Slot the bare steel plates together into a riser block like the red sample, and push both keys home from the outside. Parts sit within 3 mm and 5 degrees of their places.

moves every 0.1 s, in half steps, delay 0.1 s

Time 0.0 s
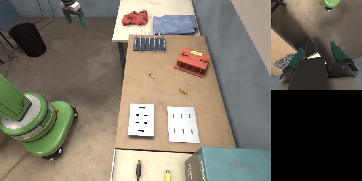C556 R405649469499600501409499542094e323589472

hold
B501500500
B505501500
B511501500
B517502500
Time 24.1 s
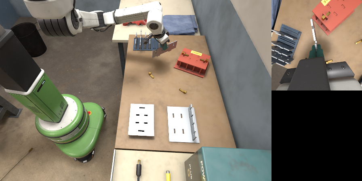C556 R539675439536592518544500410006e441635456

R522506379500568500500e538496493
R520508377500568500500e546496491
R520508379500566500500e554496490
R520506379500566500500e560494486
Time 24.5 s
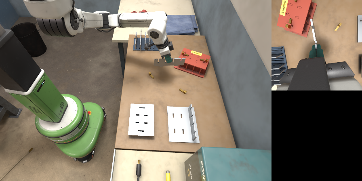C556 R544677413540592499496501400006e449634454

R520506379500566500500e567492480
R518508378500568500500e573492474
R518508380498568500500e577492468
R518506380498566500500e581490463
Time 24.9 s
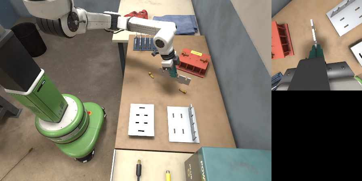C556 R547679387534592481449501414006e463633450

R516506380500566500500e584490453
R516506380500566498500e586490443
R516506382500566498500e584490437
R516512384500566500500e584490425
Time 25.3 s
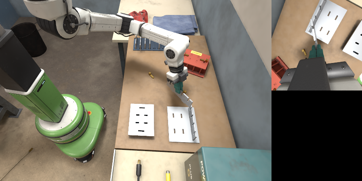C556 R551682362520592467415500448006e481631440

R514520386500566500500e579494414
R511540400498558500500e563504414
R508556422498546498500e544512421
R505554454500526498500
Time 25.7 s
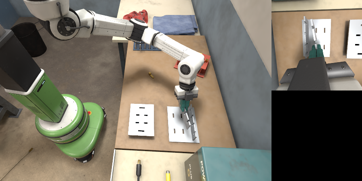C556 R554687338502592461400499492006e497630423

R503542482500512498500
R502522498
R500506502
hold
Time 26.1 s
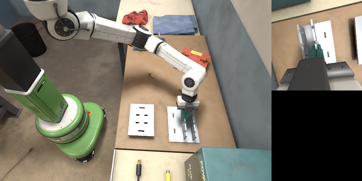C556 R554697332498592461400500506006e499633415

hold
hold
hold
R500496502
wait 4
R502498502
R502502502498498502500
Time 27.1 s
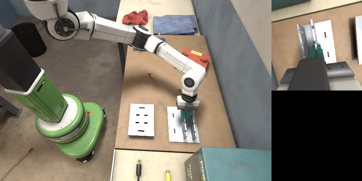C556 R554697332498592461400500505006e499633415

R500504500
R500502500500500500500
R504500500
R506500500
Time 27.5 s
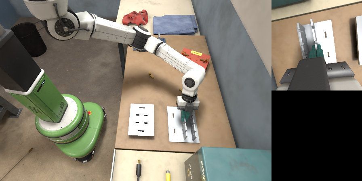C556 R555697332498592460400500505006e499634415

R506500500
R502504500
R498510500
hold
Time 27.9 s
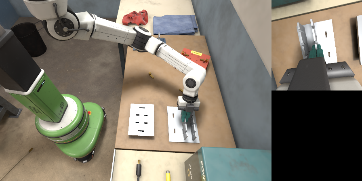C556 R555698332497592461400499505006e499634414

R498500500
hold
hold
R500496500
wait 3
R500500500500500500514
hold
hold
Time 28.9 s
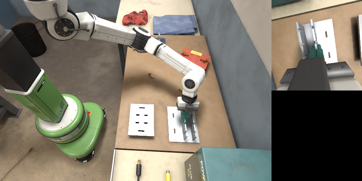C556 R555699332498592461400500505006e499634414

hold
hold
hold
R498492500
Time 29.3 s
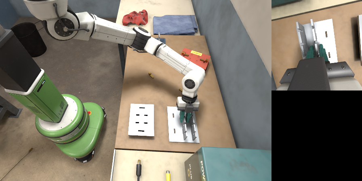C556 R555699332498592461400500505020e499635414

R498472500
R500446502
R498416508500496500500
R493404526500486500500e501460544
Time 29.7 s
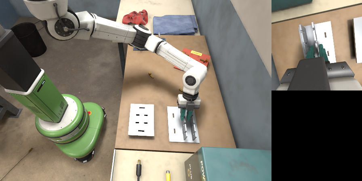C556 R555692332498592461400500505020e500633415

R482420557500466500500e474472571
R473450587500450502500e445490588
R469476605500442502500
R468492611500438502500
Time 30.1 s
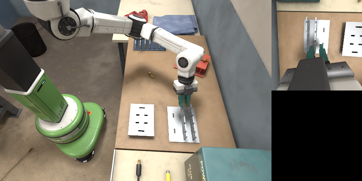C556 R551677346509592462403500478020e494627429

R467498611500436502500
R467498611500436502500
R464500613500436502500e404510557
R466500615500436502500
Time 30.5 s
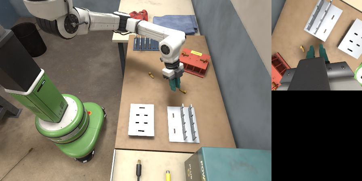C556 R544677370524592469423499436020e475631445

R466498615500436502500
R464498615500436502500
R462498615502436502500
R462498615502438502500
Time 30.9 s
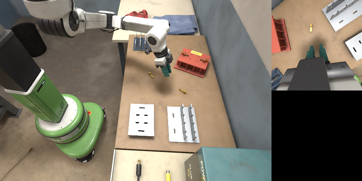C556 R537676394535592483460498408020e454634453

R464498615500438502500e422502514
R462498617500436502500
R460498617502436502500
R460498615502436502500
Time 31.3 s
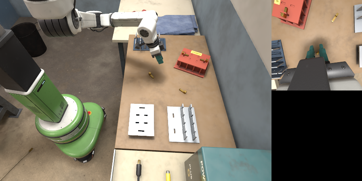C556 R529676418538592500506498400020e436635456

R460498615500436502500
R458498617500436502500e452500497
R458498617500436502500e460498499
R458498615502438502500e468500497
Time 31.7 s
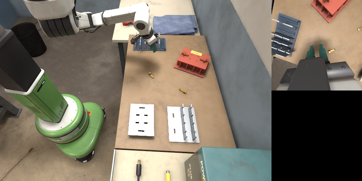C556 R521676443533593517550498413020e424636456

R456498613502438502500e476500497
R456498613502436502500e482498499
R456498613500436500500e490496502
R456498613500436500500e496494504
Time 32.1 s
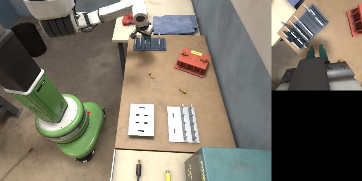C556 R512676467521593530583499445020e419636455

R454498613502436502500
R459514601502442502500
R468550579500454500500
R480580551500470500500e506524484
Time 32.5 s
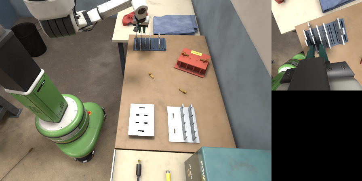C556 R503678489505593536599500486020e419635456

R491588524502486500500
R498576506
R500556498
R502534498
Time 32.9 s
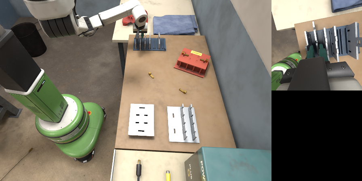C556 R501694494502593536600500496020e420641452

R500516498
R500504498
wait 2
R502500500
R504500500500502500480
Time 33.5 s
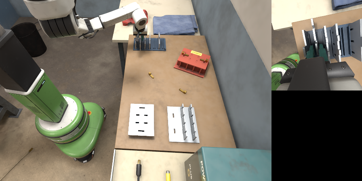C556 R501698494502593537600500495020e420643450

hold
hold
hold
hold
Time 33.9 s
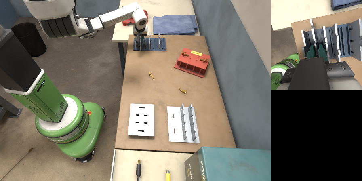C556 R502698494502593537600500494012e420643450

hold
R500496500
R500476500
R500450498e498478516
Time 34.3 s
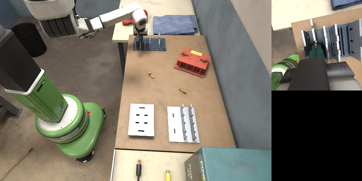C556 R502698494502593537600500495006e420643450

R502416492500504500500e495466526
R509398476500514500500e493462528
R520416441500534500500e490474516
R531450407500552500500e486490504
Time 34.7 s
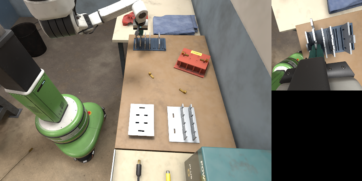C556 R503683492504593536600500490006e419637454

R535484389500562500500e488502496
R536500385500566500500e490508494
R536508383500566500500e496508494
R536510381500566500500e504506498
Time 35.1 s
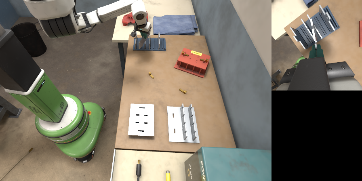C556 R509678471518593532587500450006e417637454

R536510381500566500500e512502500
R536510381500566500500e520500503
R534510381500566500500e528498505
R534510381500566500500e536498505
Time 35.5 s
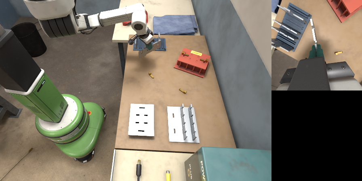C556 R517680446530593520554500416006e419638454

R534508381498566500500e544498505
R532508381498564500500e552498504
R530510381500564498500e560498502
R530508379500566498500e568496500
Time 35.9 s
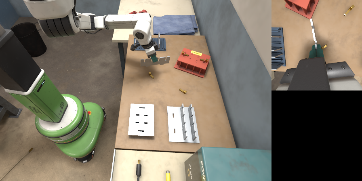C556 R524683421536593503509500400006e428637455

R530508381500566500500e578496496
R530508383500564500500e584494491
R528510381498564500500e589494485
R528508381498566500500
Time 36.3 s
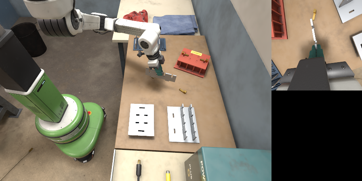C556 R530685395533593486462500408006e445637454

R528508383500566498500
R528508385500564498500
R526508383498564500500
R526508385498564500500
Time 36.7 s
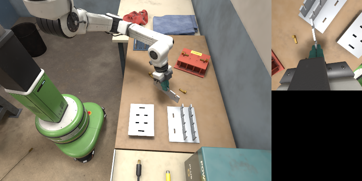C556 R536688370523593472423500436006e465635447

R526508385500564498500
R526510387500564498500e596486425
R523510397498558500500e586486423
R521512415498550500500e568490426
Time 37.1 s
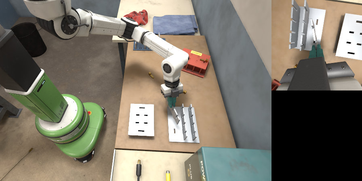C556 R541691346507593464402499478006e486633433

R514518444500532498500
R507520472500516498500
R502514492
hold
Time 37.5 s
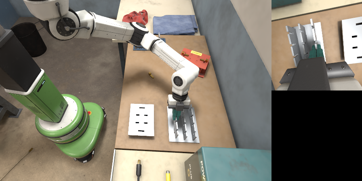C556 R543695333498593464400500504006e496633421

R500496500500500500500
hold
hold
R500498504
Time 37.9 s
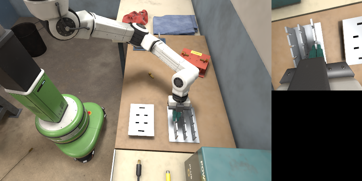C556 R544696332498593463400500505006e496633420

R500500504
R500506502500502498500
R500508500
R502506500
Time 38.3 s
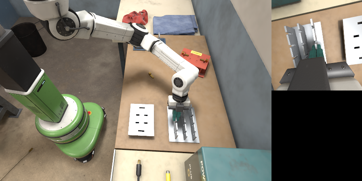C556 R544697333498593464400500505006e496634420

R504500502
R506500502
R504500500
R502504500
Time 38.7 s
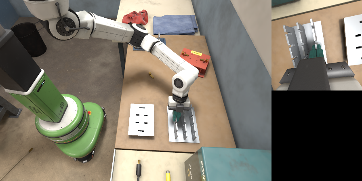C556 R544698333498593464400500506006e496634420

R498510500498500498500
hold
hold
hold
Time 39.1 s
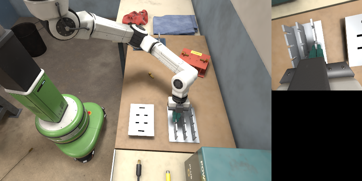C556 R544699333499593463400501505006e495635420

R500496500
hold
hold
hold
R500500500500500500514
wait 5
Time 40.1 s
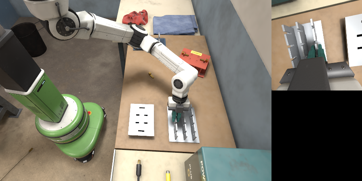C556 R544699333498593463400500505016e495635420

R498490500
R498470500
R500442502
R500410506500498500500
